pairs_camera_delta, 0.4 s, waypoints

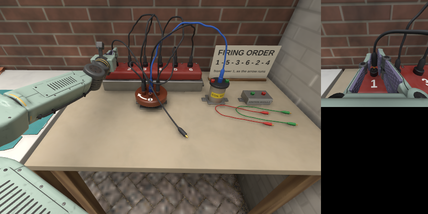R -224 -249 729, 3 -60 80, 100 4 -1, 14. Base. Camera 1308, 0 -76 -64

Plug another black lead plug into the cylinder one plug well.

position x=-2 y=-7 z=+12 rotation rx=-1.4 ry=-5.1 rz=-6.5 grip=-14 | base forward=+0 left=+0 turn_left=+0.0
